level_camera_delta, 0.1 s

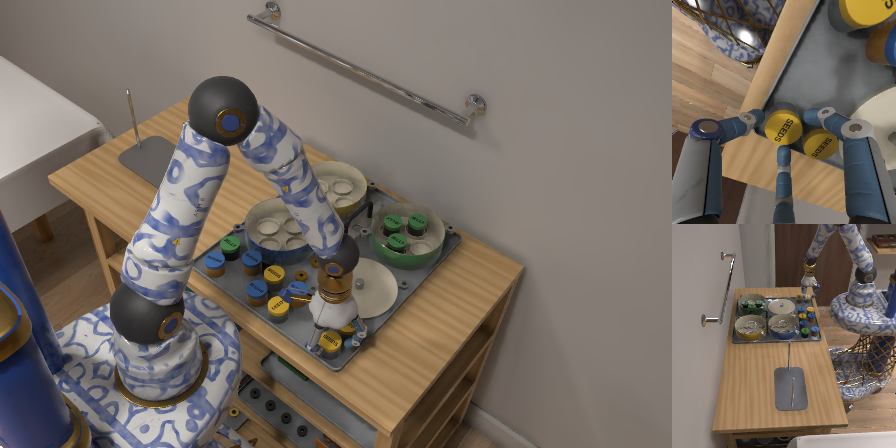R 49 1075 736, 0 100 0, 64 0 77, 52, tips 0 -33 146, 29 17 147, -30 17 146. Base. Camera 1121, 4 71 70, 100 -5 0

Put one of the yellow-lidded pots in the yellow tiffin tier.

R499500501500500501497t500502500i497498499m502499500 B500500500
